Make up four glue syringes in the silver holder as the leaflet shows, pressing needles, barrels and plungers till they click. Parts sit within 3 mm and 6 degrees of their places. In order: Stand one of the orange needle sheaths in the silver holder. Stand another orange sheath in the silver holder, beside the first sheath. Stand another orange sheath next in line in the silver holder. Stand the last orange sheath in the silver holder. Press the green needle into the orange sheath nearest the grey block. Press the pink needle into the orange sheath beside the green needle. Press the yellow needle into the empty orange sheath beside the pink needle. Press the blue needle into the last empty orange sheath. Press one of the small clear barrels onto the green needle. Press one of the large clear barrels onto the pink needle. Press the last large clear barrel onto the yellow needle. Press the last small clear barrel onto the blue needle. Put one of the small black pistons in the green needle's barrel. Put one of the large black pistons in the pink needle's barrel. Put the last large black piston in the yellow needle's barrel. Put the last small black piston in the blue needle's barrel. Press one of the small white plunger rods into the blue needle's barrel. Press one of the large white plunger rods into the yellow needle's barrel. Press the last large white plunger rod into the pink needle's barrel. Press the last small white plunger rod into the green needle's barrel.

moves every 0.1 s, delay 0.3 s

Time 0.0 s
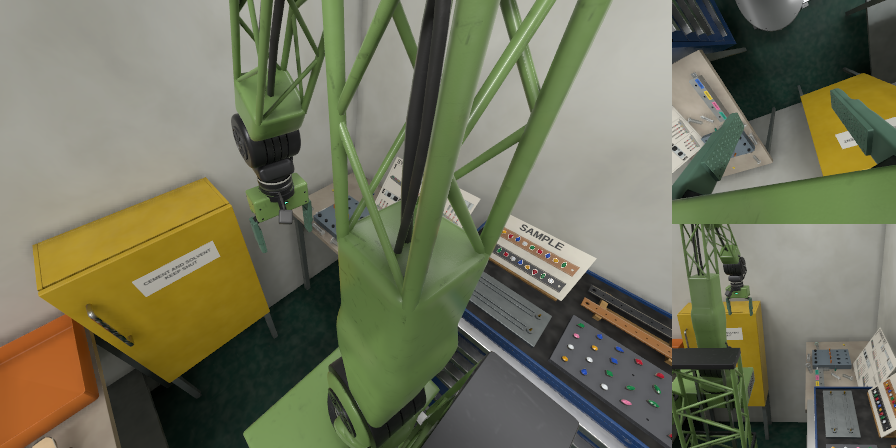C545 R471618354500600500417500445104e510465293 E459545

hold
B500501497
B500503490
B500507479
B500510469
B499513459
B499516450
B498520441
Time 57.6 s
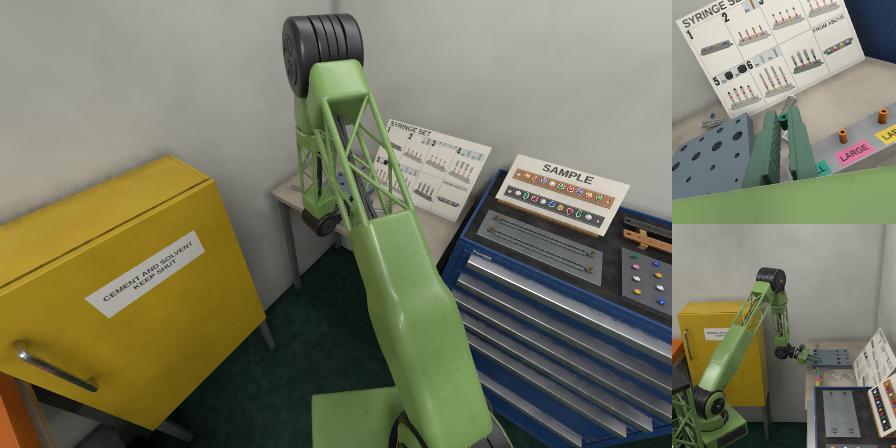C544 R534659446573518566566503425010e492533391 E495544

hold
R500501500
hold
hold
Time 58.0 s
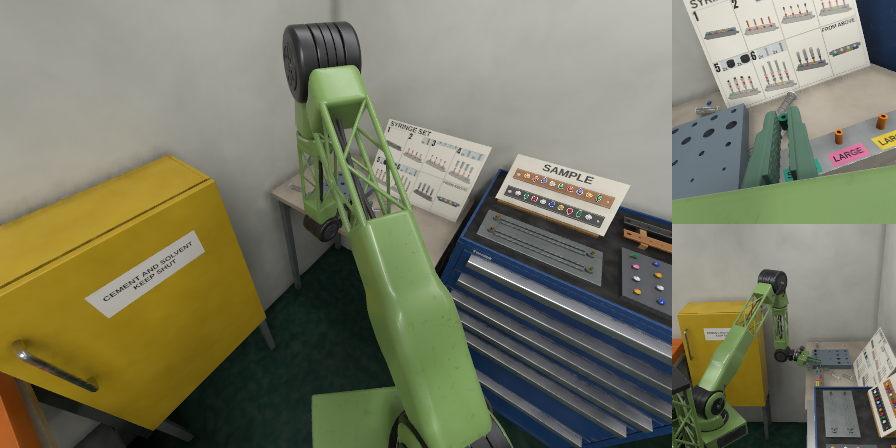C544 R534661446573517567568500426010e492535393 E495544

R500505500
R500509500
R500510500500500499500
R500509500
R500512500
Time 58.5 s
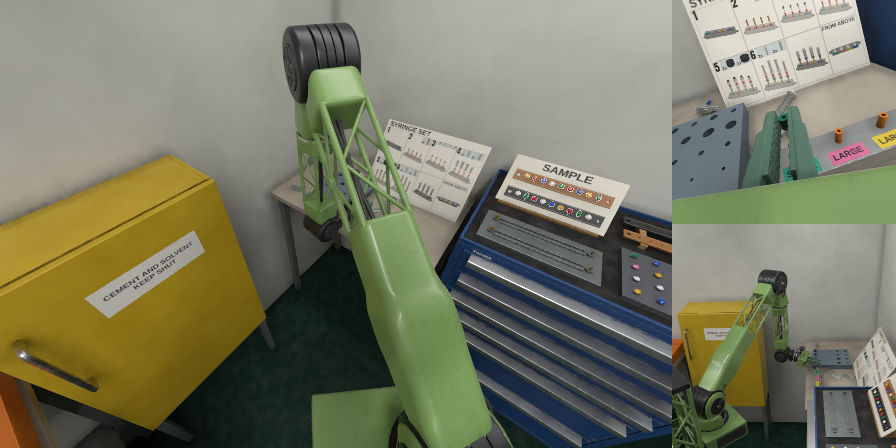C544 R534663446573518567568500426010e492537394 E495544

R500515500
R500513500
R500510500
R500508500
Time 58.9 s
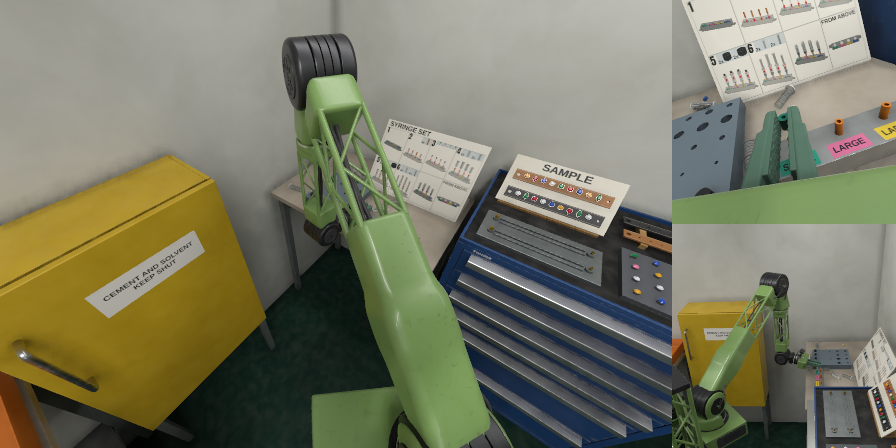C544 R534668446573517567568500426010e490542397 E495544

R500506500
R500506500
hold
hold
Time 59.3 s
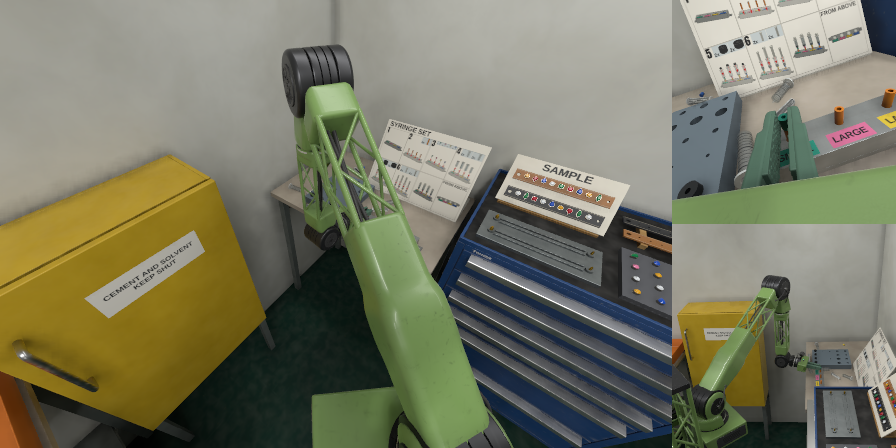C544 R534671446573516567568500426010e489546399 E495544

R500502501
R500500501
R501498500
hold
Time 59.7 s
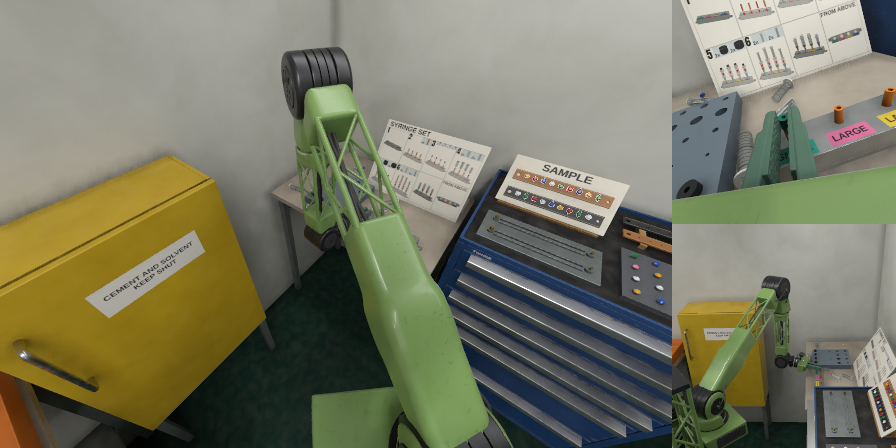C544 R534671446573516567568500426010e489545399 E495544

R500498500
hold
hold
hold
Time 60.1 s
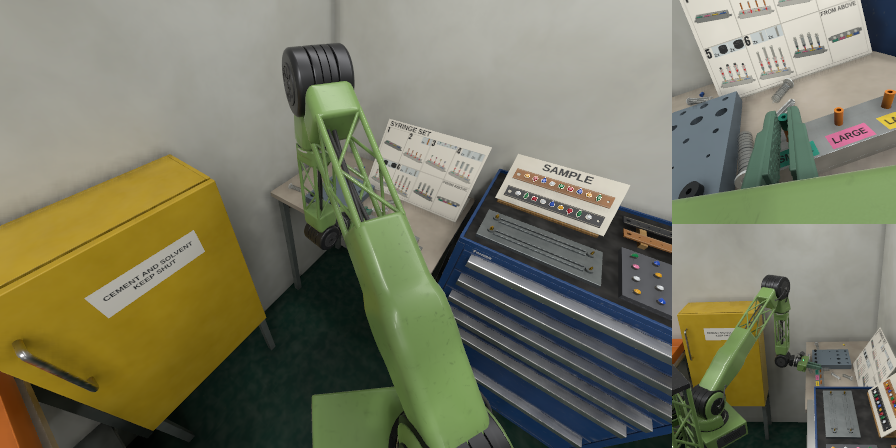C544 R534670446573517567568500426010e490544398 E495544

R500502500
R500503500
hold
R500500500500500500510
R500500500500500500509
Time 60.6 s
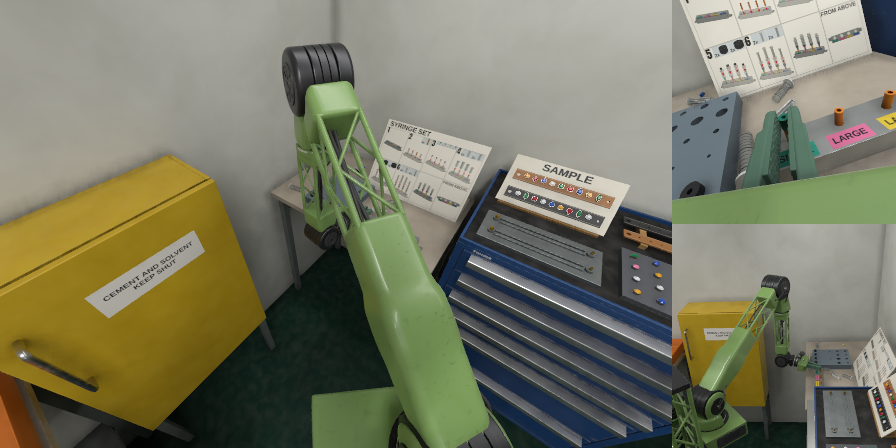C544 R534671446573517567568500426010e490545399 E495544

hold
hold
hold
hold
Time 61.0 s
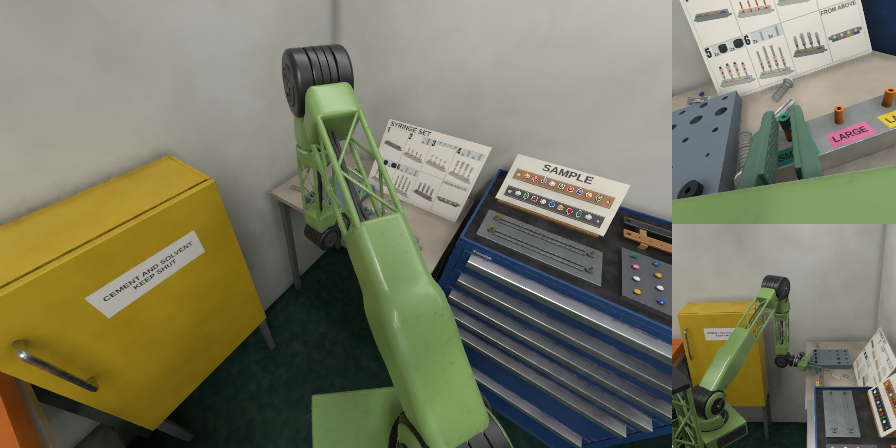C544 R534671446573517567568500426019e490545399 E495544

R498494499
R496487497500500501500
R494481498504502503500
R492481502508505506500
R490485509515509510500
R490489514520513514510
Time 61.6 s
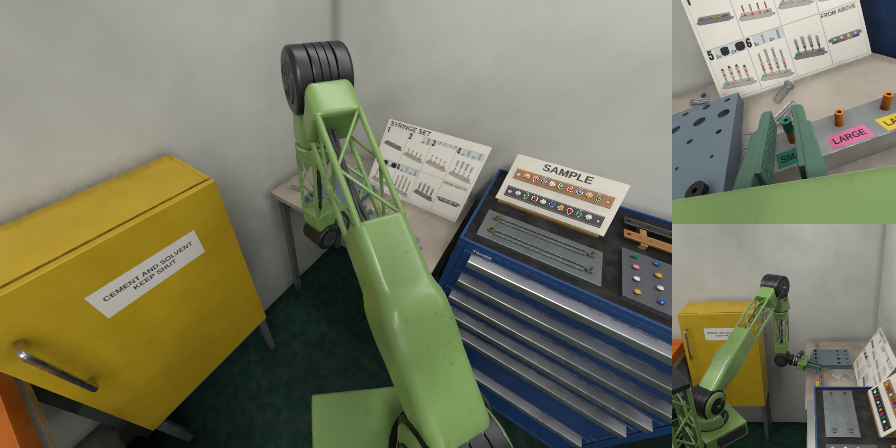C544 R533667445573517566567501426019e489540395 E495544

R490494518523514516500
R490495518524514516500
R489498518524515516500
R488499518524515516500
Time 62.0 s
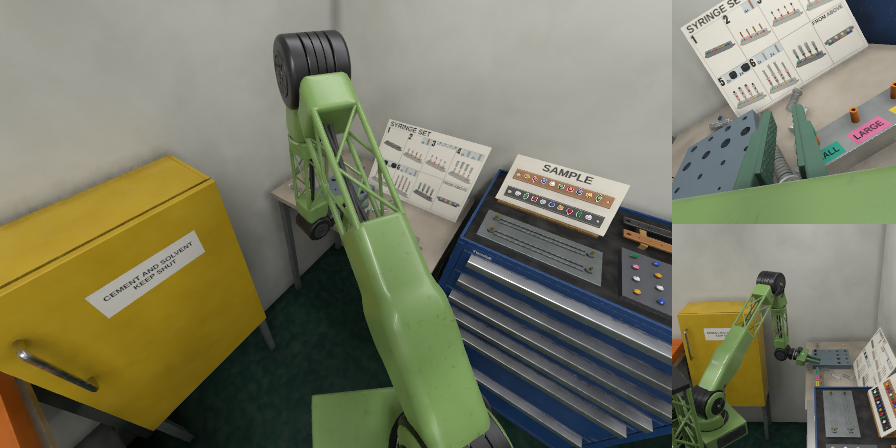C544 R528661450581515557550535421028e487538393 E495544

R489500517524515515500
R489500517524515515500
R489501518525515515500
R489501517525515514500
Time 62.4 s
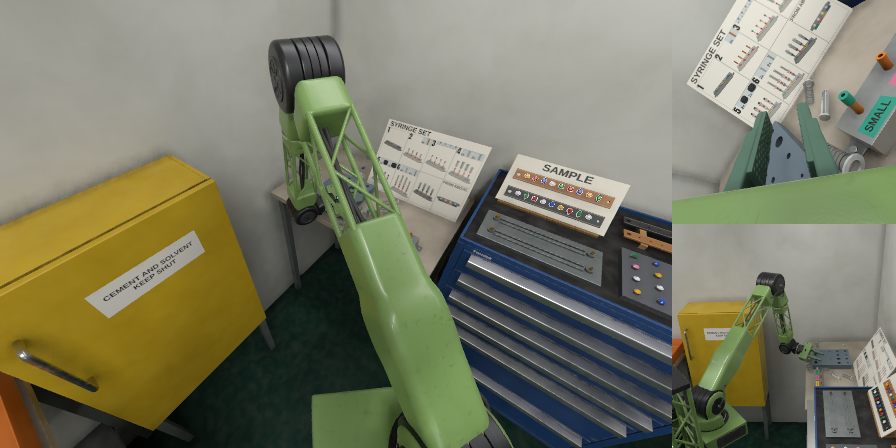C544 R524660457588516546525567430029e484542394 E495544

R490503518524515514500
R490503517524515514500
R489502517524516514500
R488503518524517513500
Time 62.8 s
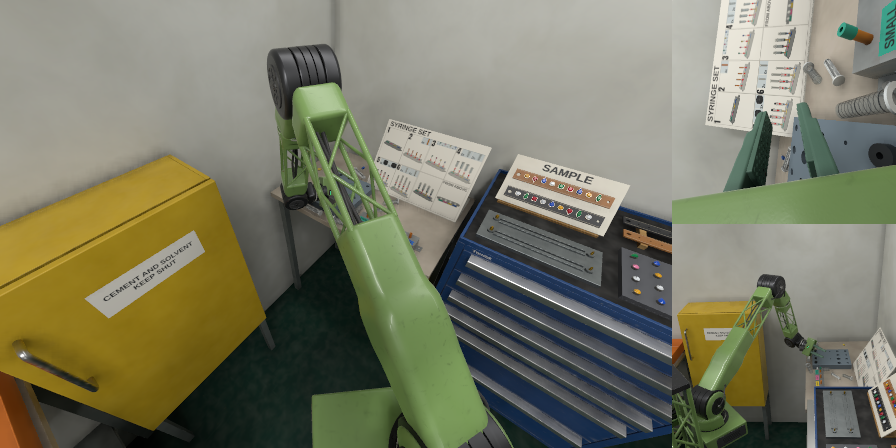C544 R519661465593522530491592461029e483546396 E495544

R489504518523517513500
R489505517523517513500
R489503517523518513500
R488503518523519512500
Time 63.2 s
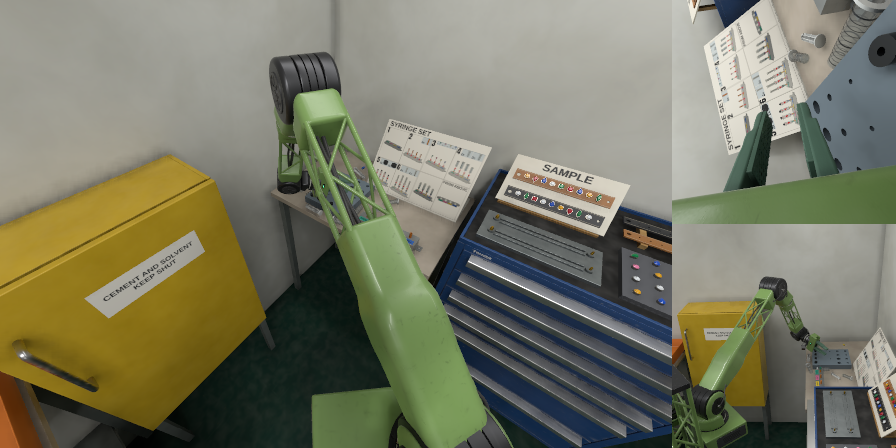C544 R515662472594531517469595496029e483550399 E495544

R488504518523519512500
R488505518522519512500
R489505518522520512500
R488505519521521512500
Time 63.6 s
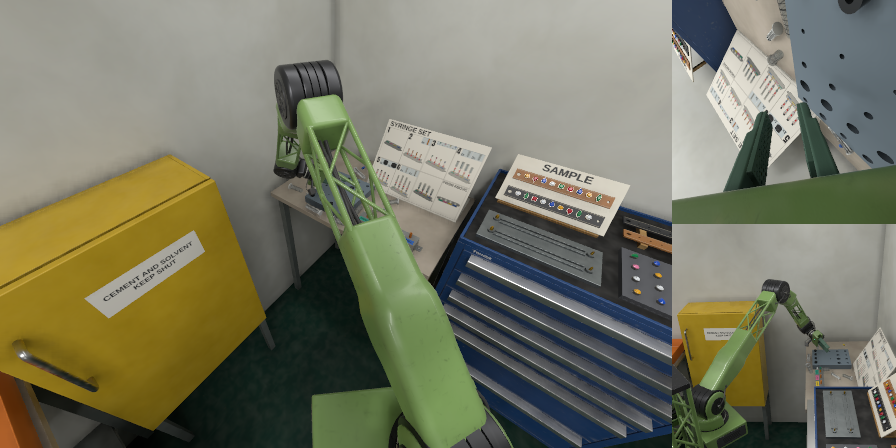C544 R509664479590544505458582538029e485554403 E495544

R487505518520522511500
R487505518520523511500
R487507519519524511500
R488505519519524511500
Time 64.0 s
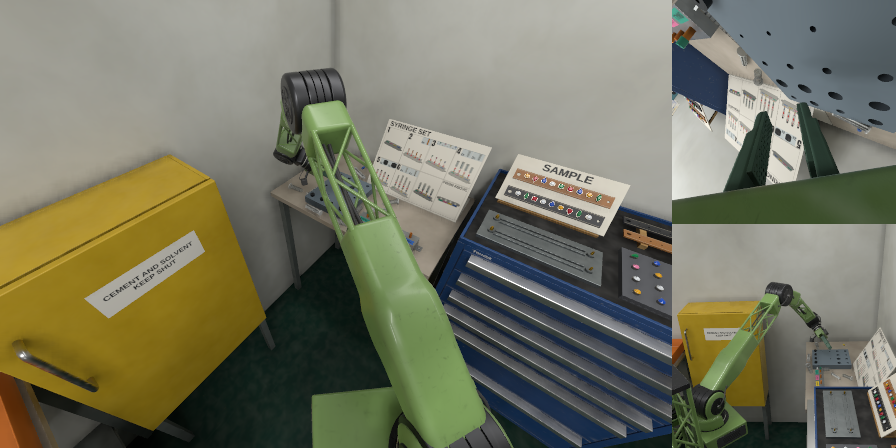C544 R504666487581559495463557573029e487558406 E495544

R487507520518524511500
R486507519516525511500
R487509520515526510500
R487509520515527510500
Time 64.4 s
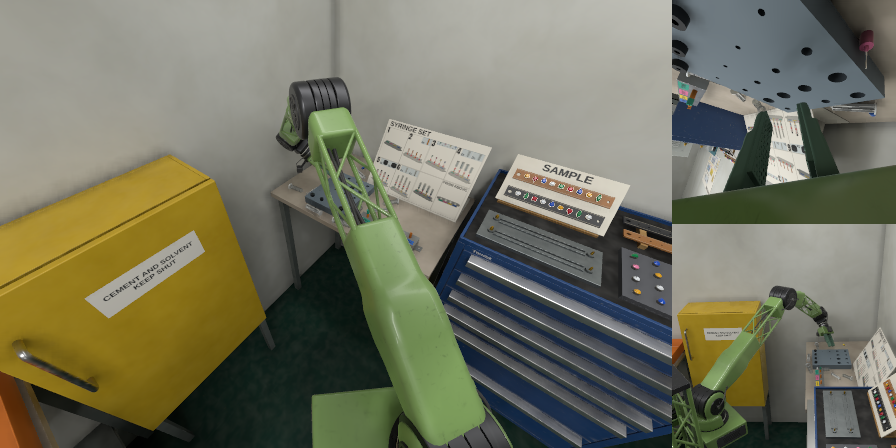C544 R498668497565575486491525596029e491564411 E495544

R486510519513528510500
R486511519512528510500
R488513518510526510500
R489513515508523509500
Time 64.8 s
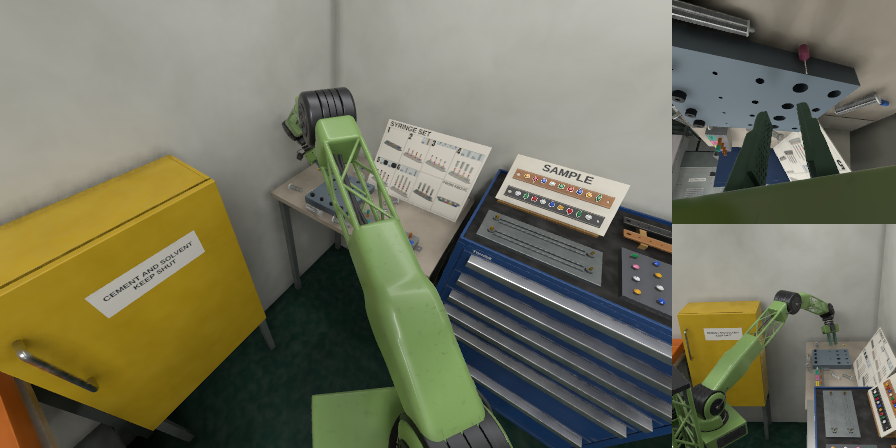C544 R492672505546587481528506596029e495572416 E495544

R492512510505516506500
R496512506502509503500
R499509503501504502500
R500505501
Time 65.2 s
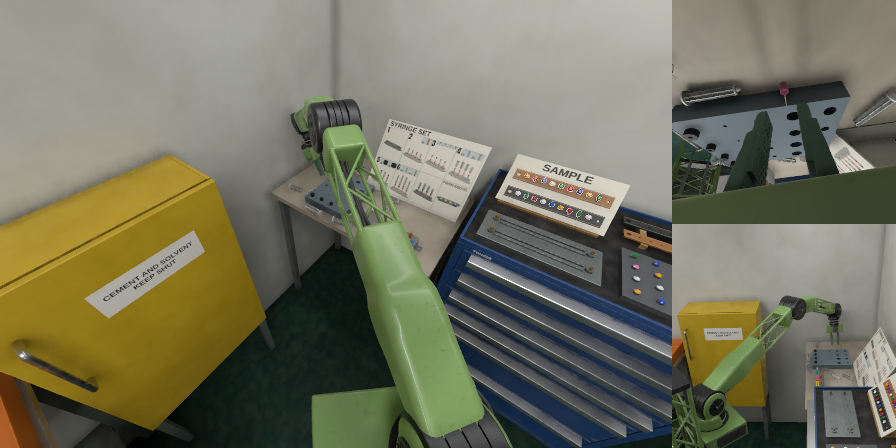C544 R487677511529593479558500582029e499579420 E495544

hold
hold
hold
hold
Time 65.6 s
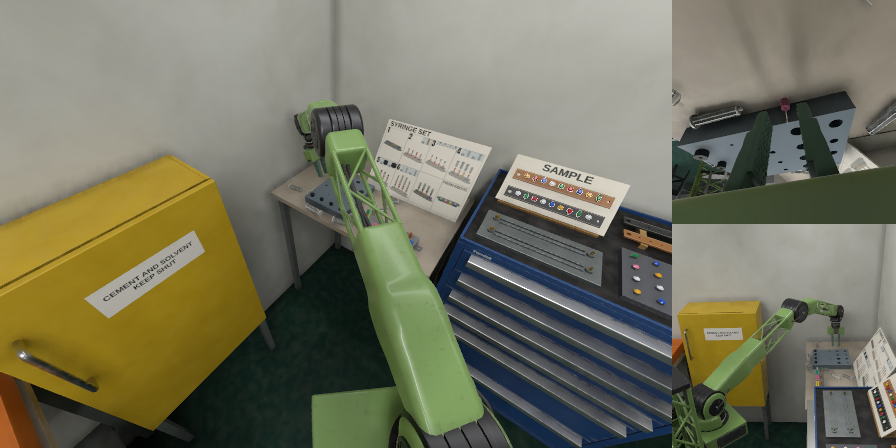C544 R487680512527594479561500579029e499581421 E495544

R502506498500500500491
R504512497
R505516496
R505517496
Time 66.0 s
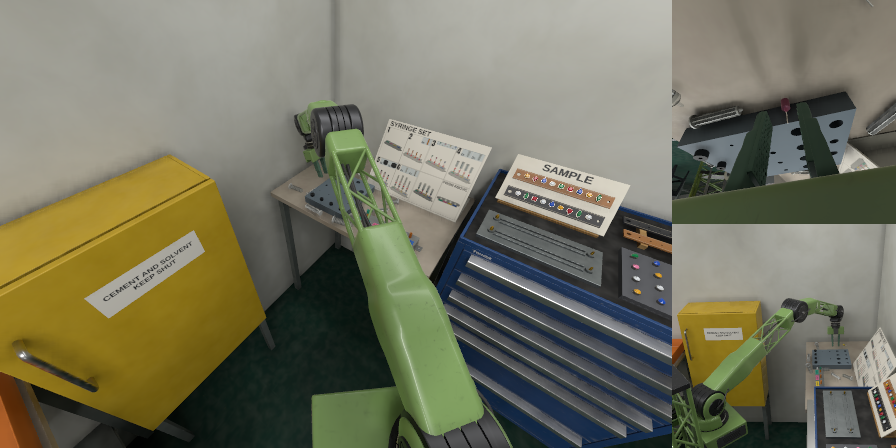C544 R487681512527594479561500579029e500581421 E495544

R504515496
R503512498
R502508499
R502505499
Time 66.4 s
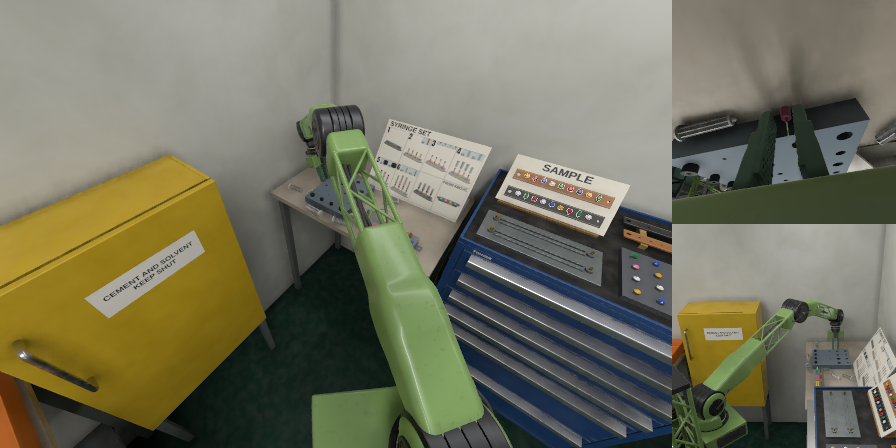C544 R489688510527594479561500579020e500582421 E495544

hold
hold
hold
R500501500500500500480
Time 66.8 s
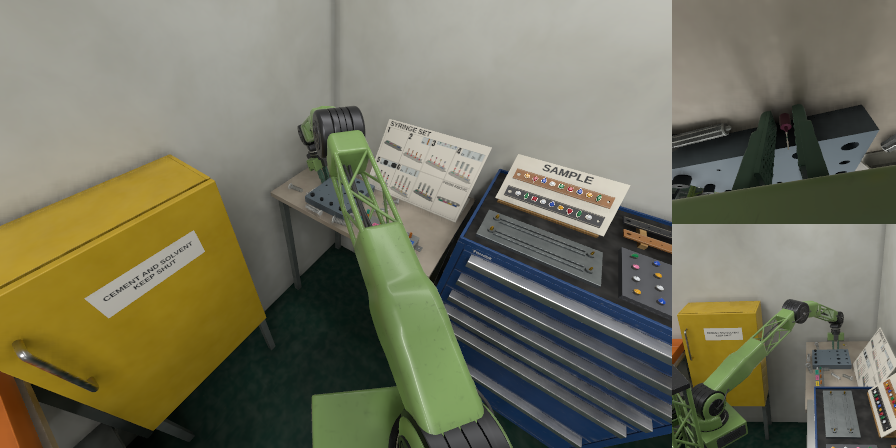C544 R490690510527594479561500579020e501582421 E495544

hold
hold
hold
hold
hold
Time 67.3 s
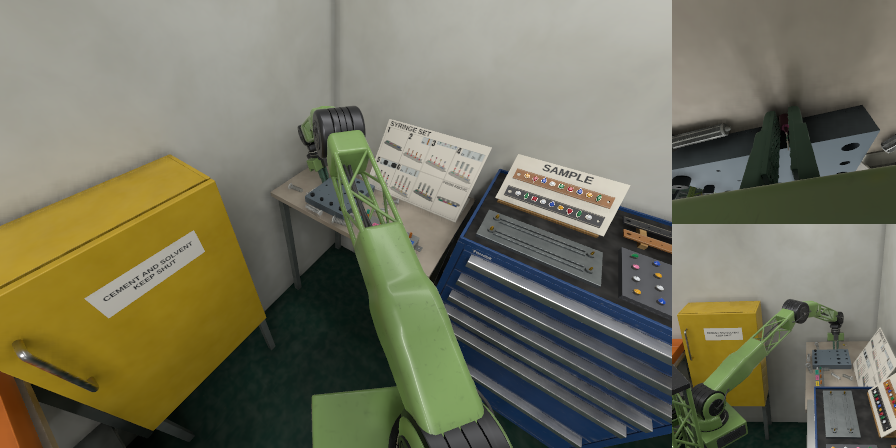C544 R490690510527594479561500579011e501582421 E495544

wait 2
R498494501
R496489502
R493484503501498503500
R490485504501495508500
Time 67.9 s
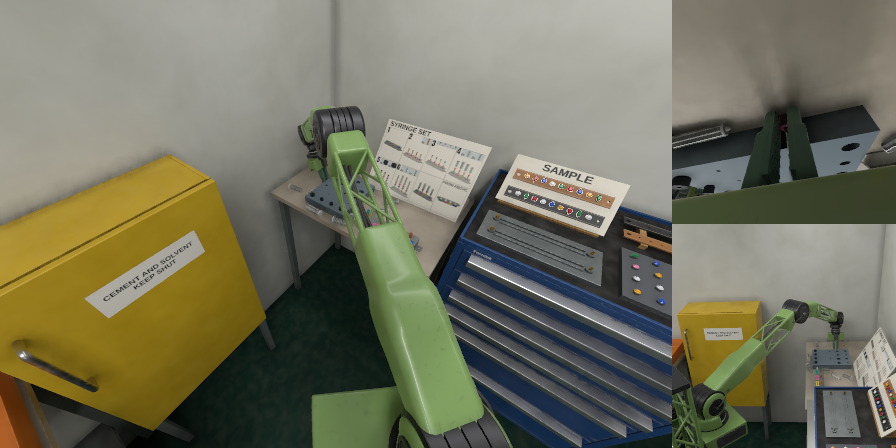C544 R490689510527594479561500579010e501582421 E495544

R487489504502490516500
R484496503502486522500
R482500502503484525500
R482501502503484526500
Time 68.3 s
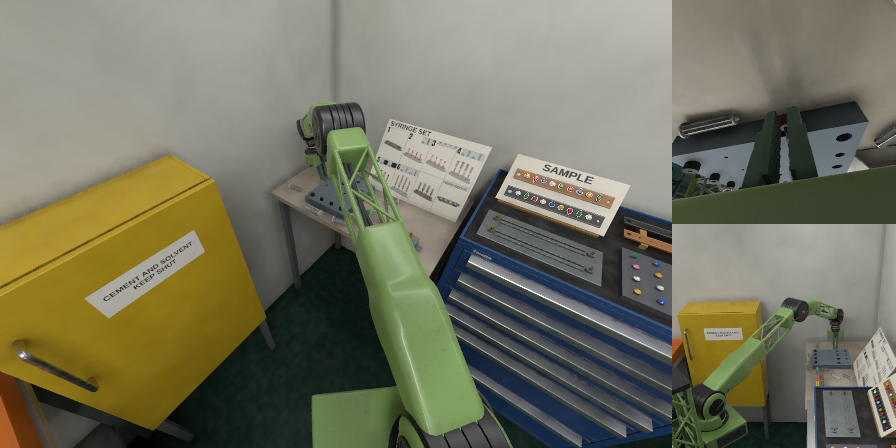C544 R486684511520596482556504583010e502577420 E495544

R483500502503484527500
R482500502503484528500
R482500501504484528500
R482500501504484527500
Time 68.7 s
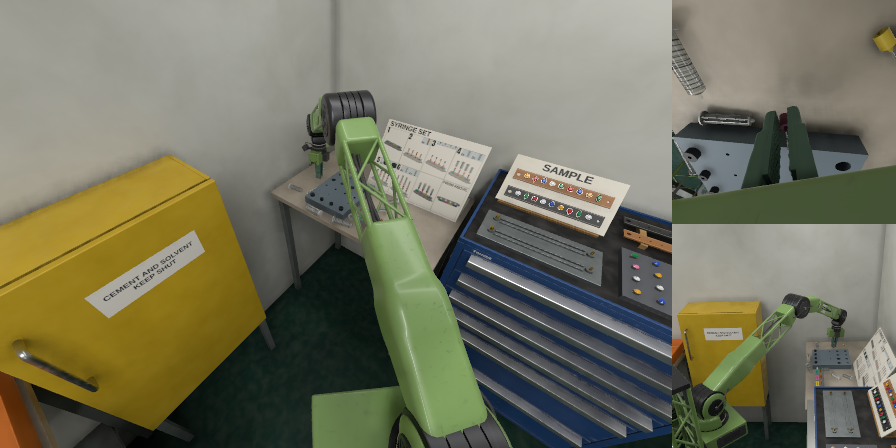C544 R479683512489599487532516594010e510571419 E495544

R483499501503484527500
R483500501503483527500
R483500500503483528500
R483499500503484527500
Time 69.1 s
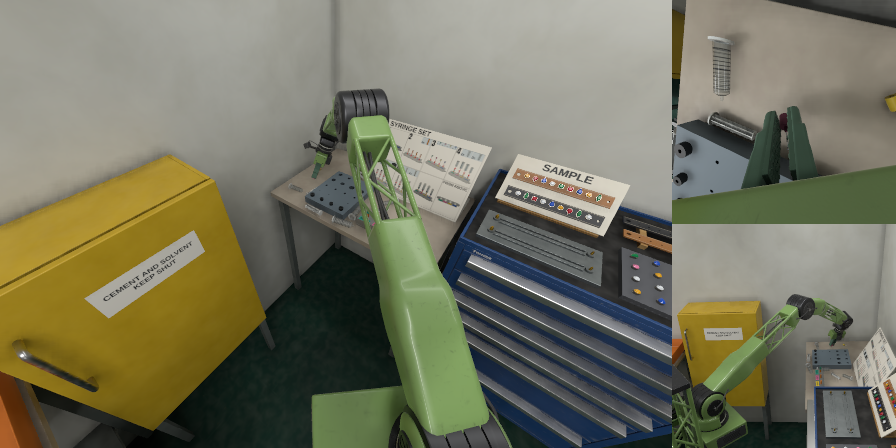C544 R471683513456589485502517598010e517574422 E495544

R485500500502485525500
R487502500502487521500
R492506500501492515500
R496508500500496509500
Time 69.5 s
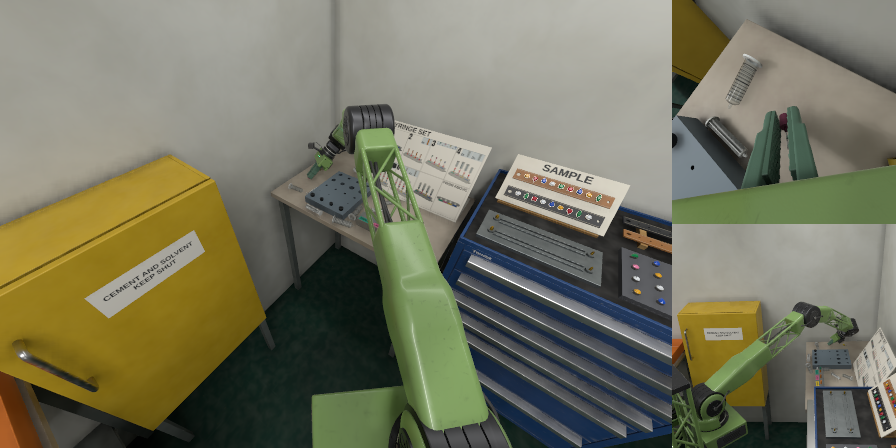C544 R463683513429565473470506595010e522588428 E495544

R499508499500498504500
R500507500
hold
hold
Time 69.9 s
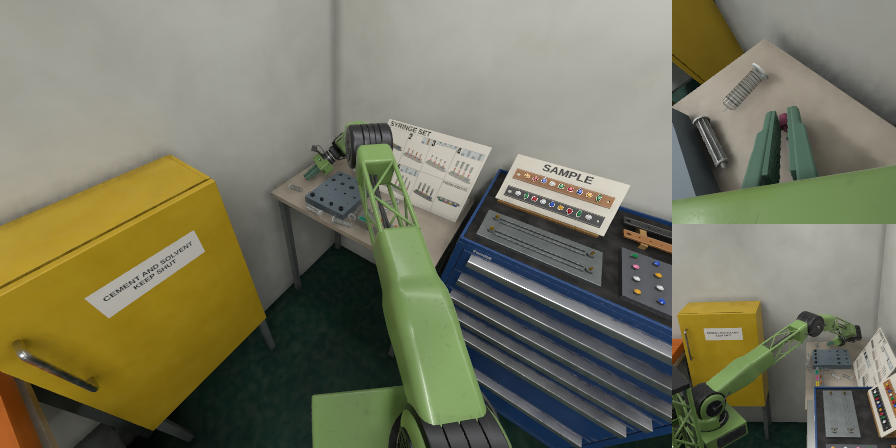C544 R461685513422554468462500592010e523599431 E495544

hold
R500500500500500500510
R500500500500500500509
hold
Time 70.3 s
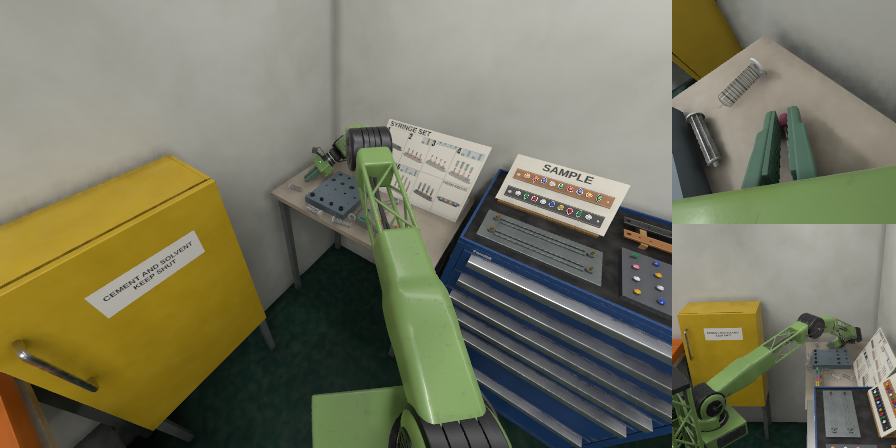C544 R461686513422554468462500592010e523599431 E495544

hold
hold
hold
R500496500
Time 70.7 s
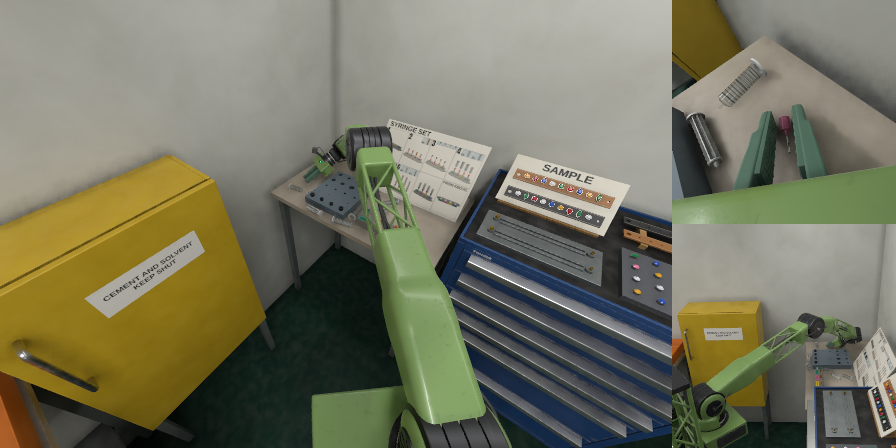C544 R461686513422554468462500592019e523599431 E495544

R500491500500500499500
R500485500501500496500
R500484500503500493500
R501488500506500486500
R502494500509500479500
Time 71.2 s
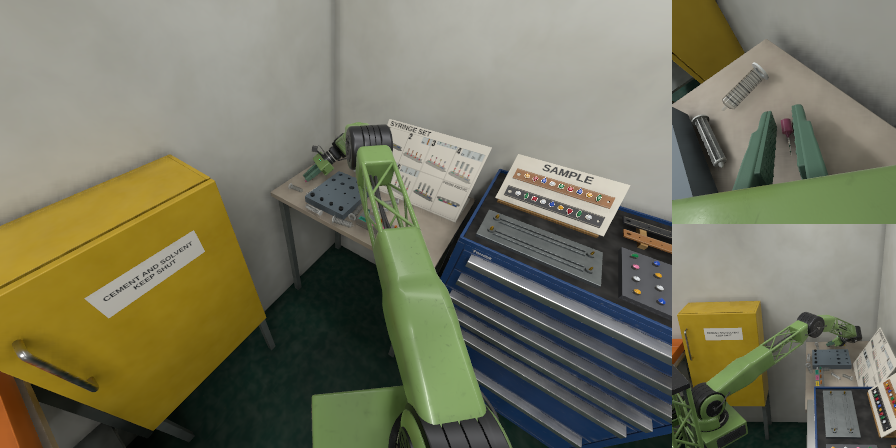C544 R461682513425557468462500592019e523596430 E495544

R502497501511500474500
R503497501512500472500
R504497502512500472500
R504497502512500472510
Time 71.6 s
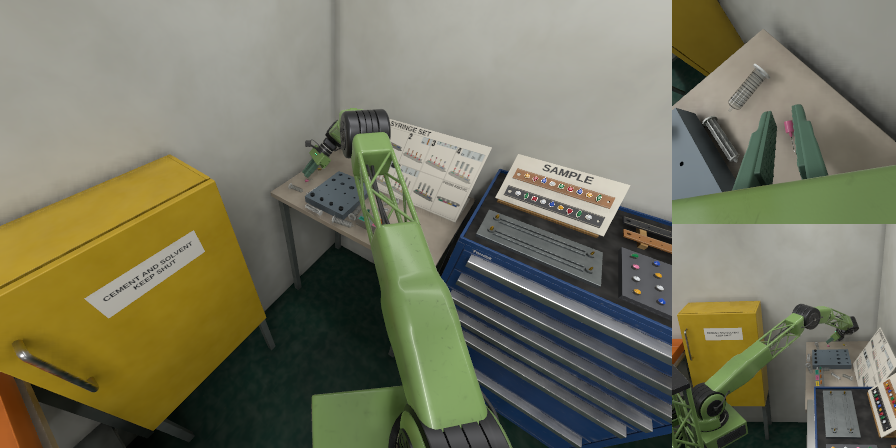C544 R462680513442578476462500592019e516582425 E495544

R503498502512500472500
R503497501511500472500
R503497501510500475500
R503499501509500479500
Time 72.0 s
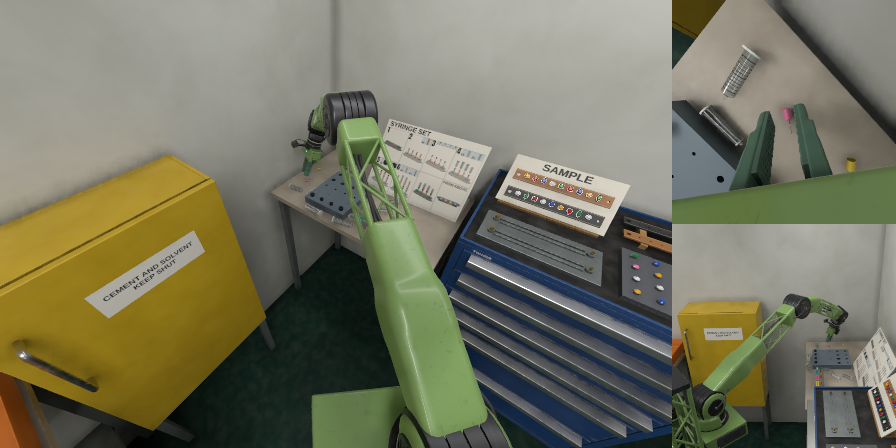C544 R463678514482598493462500592029e504570418 E495544

R502503501506500486500
R500507501503500493500
R501507500501500497500
R500504499
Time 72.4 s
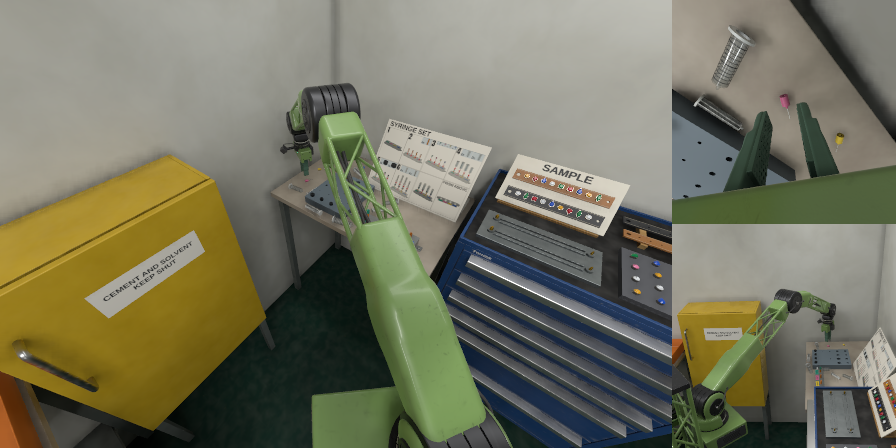C544 R464678514506600503462500592029e494566413 E495544

hold
R500502500
R500501500
hold
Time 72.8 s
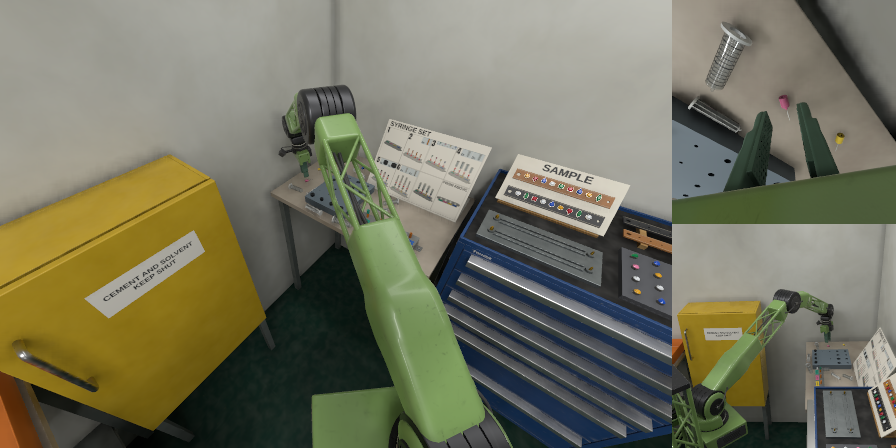C544 R464680514508600503462500592029e493567413 E495544

R500501500500500500488
R500506500
R500512500
R500516500500500499500
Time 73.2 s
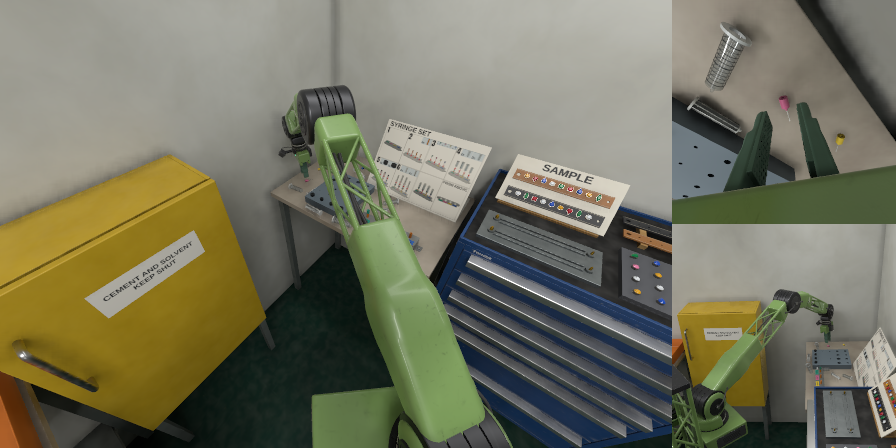C544 R464680514508600503462500592028e493567413 E495544

R500518500
R499516500
R500513500
R500508500
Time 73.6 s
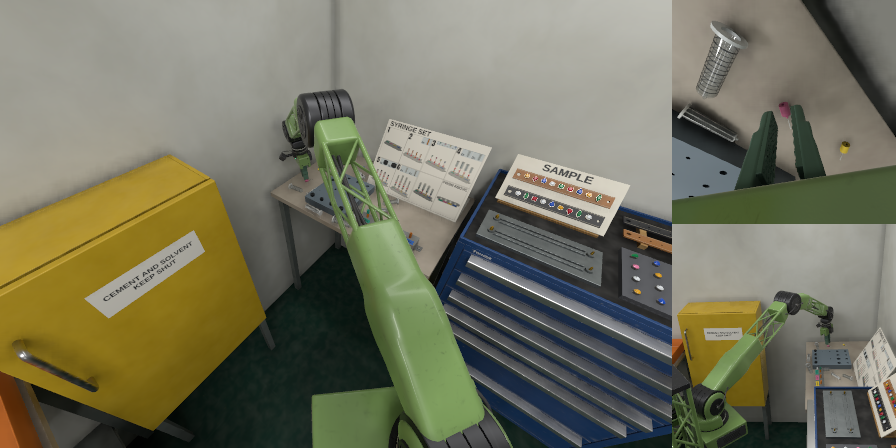C544 R464686514509600503462500592017e492571414 E495544

R500505500
hold
R500501500500500500483
hold
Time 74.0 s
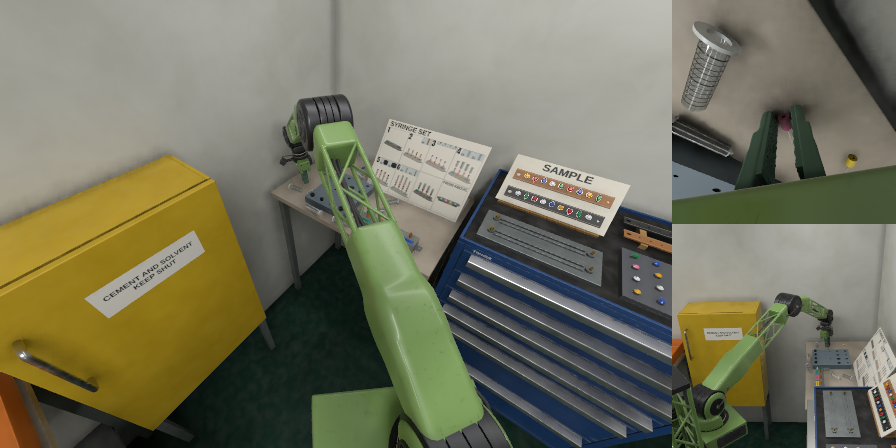C544 R464690514509600503462500592017e492573415 E495544

hold
hold
hold
hold
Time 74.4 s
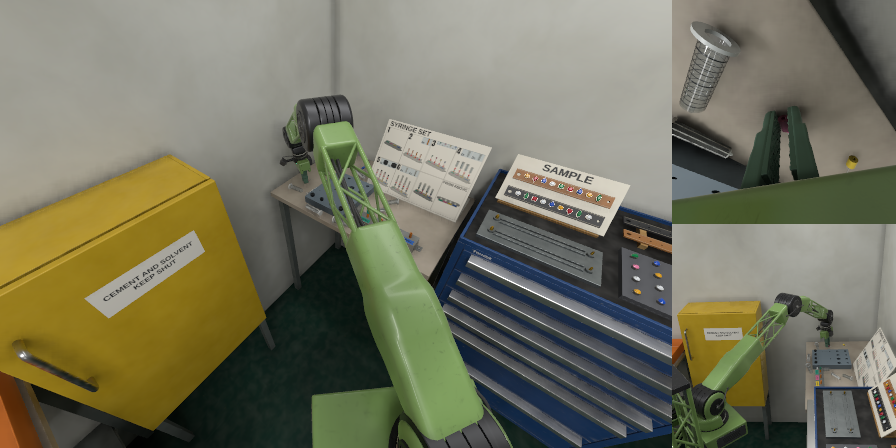C544 R464691514509600503462500592010e492573415 E495544

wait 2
R500495500
R501489499500499500500
R505483495500495497500
R510481491499490493500
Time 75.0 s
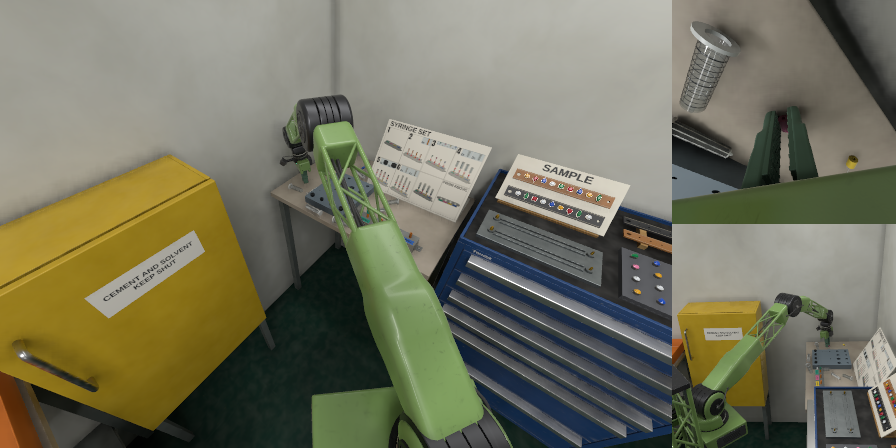C544 R464689514509600503462500592010e492573415 E495544

R517480484496484488500
R524480478494479483500
R528483475493476481500
R529484474492475480500
